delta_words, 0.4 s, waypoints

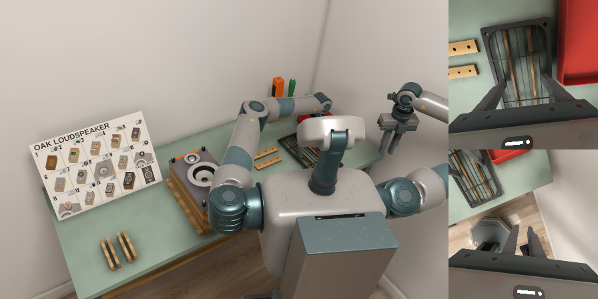R 646 1003 1100, 0 100 0, 100 0 1, 24. L 403 1160 1262, 0 100 0, 86 0 51, 98. Base. Camera 1990, 1 68 74, 100 -2 0

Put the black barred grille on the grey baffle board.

R right 0 L left 23 up 69 near 13 close 3 B500500500
